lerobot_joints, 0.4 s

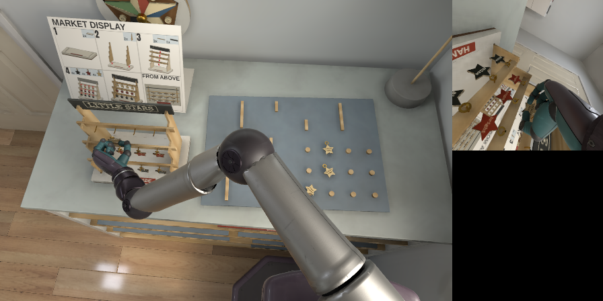R joints -41 87 43 71 9 -62 -128, 470 608 170, 97 5 -22, -5 100 1, 8, tips 18 30 107, 18 62 108, 7 45 64, -10 42 57, -22 41 52. Torso joints 896. Base. Camera 122 230 988, 38 7 -92, 9 -100 -4
{"j1.pos": -40.5, "j2.pos": 87.3, "j3.pos": 42.8, "j4.pos": 70.6, "j5.pos": 9.4, "j6.pos": -61.6, "j7.pos": -128.1, "grip.pos": 8, "thumb_x.pos": 17.7, "thumb_y.pos": 30.5, "thumb_z.pos": 106.7, "index_x.pos": 17.9, "index_y.pos": 62.1, "index_z.pos": 107.9, "middle_x.pos": 6.6, "middle_y.pos": 44.7, "middle_z.pos": 64.3, "ring_x.pos": -10.3, "ring_y.pos": 41.8, "ring_z.pos": 57.4, "little_x.pos": -21.7, "little_y.pos": 41.1, "little_z.pos": 52.1, "t1.pos": 896.3, "forward.pos": 0.0, "left.pos": 0.0, "turn_left.pos": 0.0}

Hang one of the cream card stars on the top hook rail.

{"j1.pos": -40.3, "j2.pos": 87.0, "j3.pos": 42.8, "j4.pos": 71.0, "j5.pos": 9.4, "j6.pos": -61.6, "j7.pos": -128.0, "grip.pos": 0, "thumb_x.pos": 17.7, "thumb_y.pos": 33.8, "thumb_z.pos": 104.9, "index_x.pos": 18.8, "index_y.pos": 57.1, "index_z.pos": 105.7, "middle_x.pos": 6.6, "middle_y.pos": 44.8, "middle_z.pos": 64.3, "ring_x.pos": -10.5, "ring_y.pos": 41.9, "ring_z.pos": 57.2, "little_x.pos": -21.3, "little_y.pos": 41.1, "little_z.pos": 51.9, "t1.pos": 896.3, "forward.pos": 0.0, "left.pos": 0.1, "turn_left.pos": 0.0}
